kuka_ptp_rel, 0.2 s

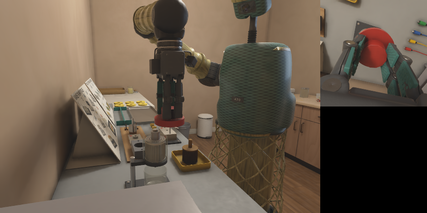R joints 120 16 64 80 -58 -80 -91, 823 37 247, 0 0 -100, 57 82 0, 41. Torso joints 603. Base. Camera 1239 356 365, -75 -63 -21, -64 77 0

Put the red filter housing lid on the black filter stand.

PTP_REL {A1 -2.14, A2 2.29, A3 2.50, A4 -0.28, A5 -3.11, A6 -2.32, A7 -21.99}
GRIP(31.4)
